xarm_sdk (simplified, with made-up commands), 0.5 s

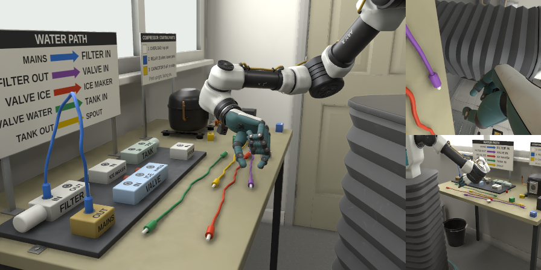R 285 -250 73, 27 77 -59, -94 33 0, 12, tips 15 28 124, 15 66 125, 6 43 74, -10 40 66, -22 39 60. Base. Camera 551 505 353, -19 -95 -26, -98 19 0
arm.set_servo_cartesian([285.2, -250.1, 73.4, 179.9, 54.2, -109.4])
arm.set_gripper_position(106)
arm.move_thumb(15.4, 27.7, 124.2)
arm.move_index(14.9, 66.1, 125.4)
arm.move_middle(5.9, 43.1, 73.7)
arm.move_ring(-10.2, 40.3, 66.0)
arm.move_little(-21.8, 38.6, 59.6)
base.move(0.0, 0.0, 0.0)

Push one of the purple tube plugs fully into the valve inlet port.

arm.set_servo_cartesian([285.1, -249.2, 73.7, 179.9, 54.1, -109.4])
arm.set_gripper_position(101)
arm.move_thumb(15.5, 27.8, 124.2)
arm.move_index(14.7, 65.7, 125.3)
arm.move_middle(5.7, 43.3, 74.0)
arm.move_little(-21.5, 38.6, 59.7)
base.move(-7.8, -35.5, 0.1)
